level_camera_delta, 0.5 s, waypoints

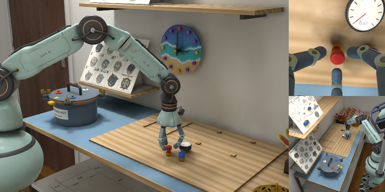R 94 601 1296, 0 100 0, 37 0 -93, 37, tips 0 -27 147, 23 13 146, -23 14 147. Base. Camera 658, 0 29 96, 100 0 0

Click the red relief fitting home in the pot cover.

R500520500500500500499t500501500i500500500m500500500 B500500500
